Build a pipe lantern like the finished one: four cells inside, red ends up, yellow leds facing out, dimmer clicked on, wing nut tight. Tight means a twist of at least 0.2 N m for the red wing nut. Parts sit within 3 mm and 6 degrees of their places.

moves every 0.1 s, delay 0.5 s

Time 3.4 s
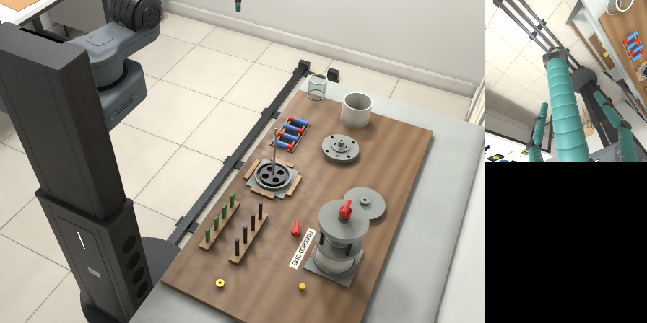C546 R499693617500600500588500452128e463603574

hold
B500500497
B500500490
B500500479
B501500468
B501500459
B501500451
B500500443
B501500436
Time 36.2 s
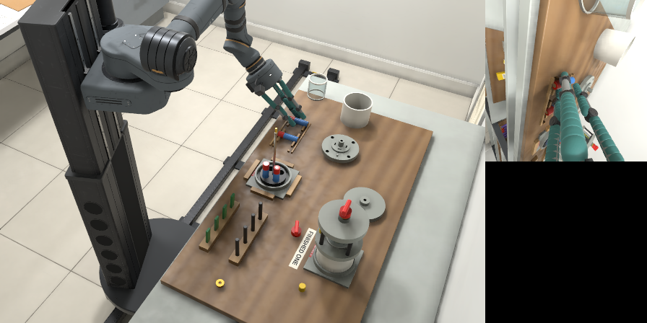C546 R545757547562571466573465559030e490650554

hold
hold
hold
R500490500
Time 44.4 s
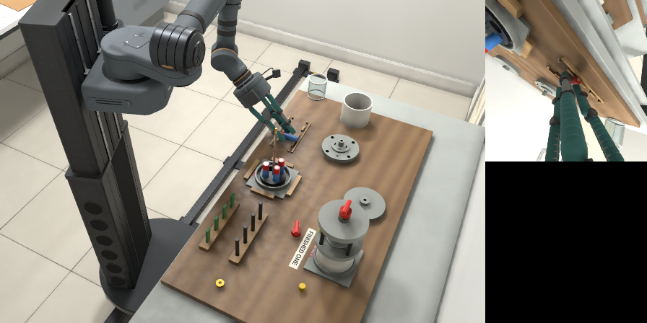C546 R535757529562570466438571533029e491646561

hold
hold
hold
R500489500
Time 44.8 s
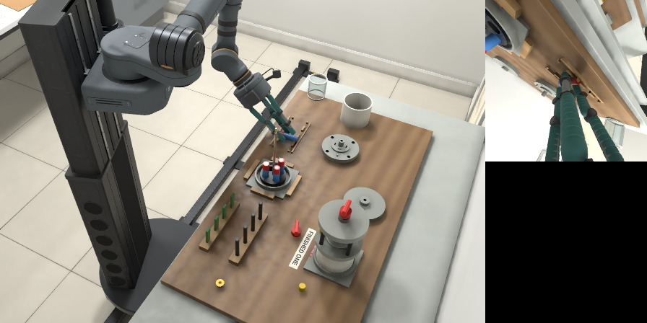C546 R535757529562571467438570534025e491646560

R499480499501501500500
R498478496506509497500
R497481491511518495500
R496487490515525493500
R496491491517529491500
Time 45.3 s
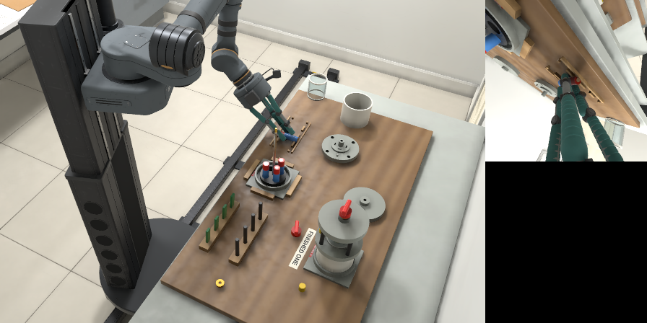C546 R535757529562571466438571534022e491646560

R496493492517530491500
R497494491516530490500
R497495490516530489500
R496495490516530489500
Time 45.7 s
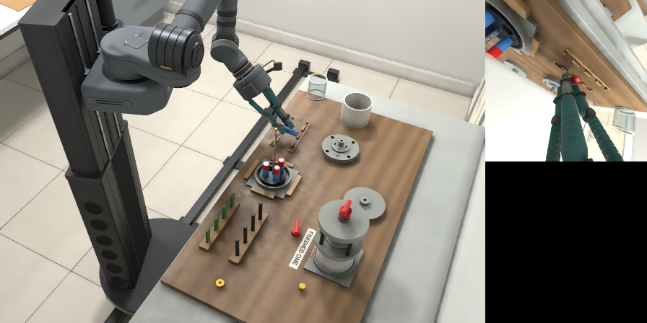C546 R534748528560572465446569548022e491637557

R496496491515530489500
R496496491514530488500
R496496491513531487500
R496496490512531487500
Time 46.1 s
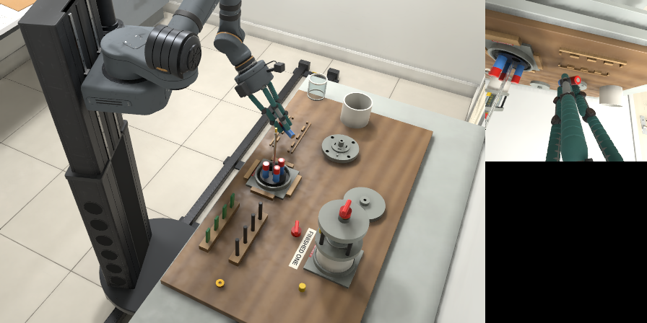C546 R532745524553574458486557581022e491632552

R496496490512531486500
R497497490511531486500
R496497490510530486500
R496497490510530485500
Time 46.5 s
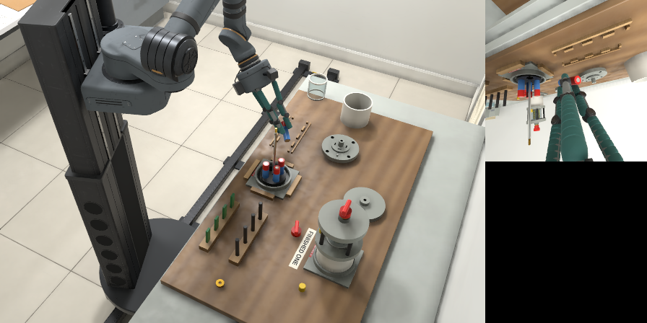C546 R531743519545575452535535587022e492629547

R496497490509531484500
R496498490508531484500e500502488
R496498490507530483500
R496498489507530483500
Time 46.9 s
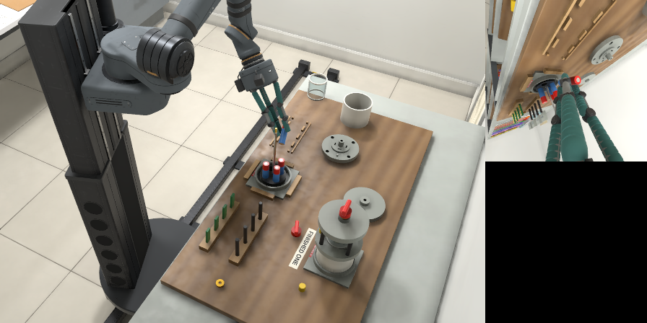C546 R529741515536576446577508563022e493629543

R496498490506531483500
R496498490505531482500
R496499490504530482500
R496499490504530481500
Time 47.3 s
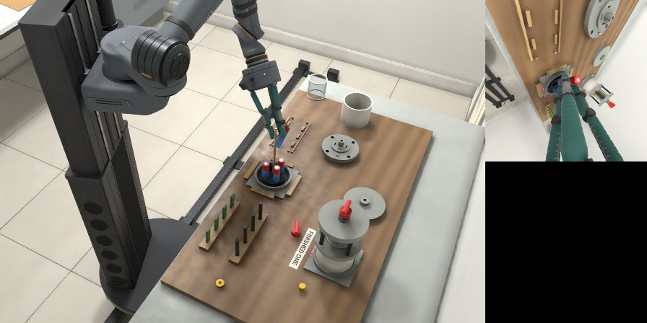C546 R527740511528576441596480520022e494629538

R496499489503530481500
R496500489502530481500
R496501489501529480500
R495503489500528481500e499511491
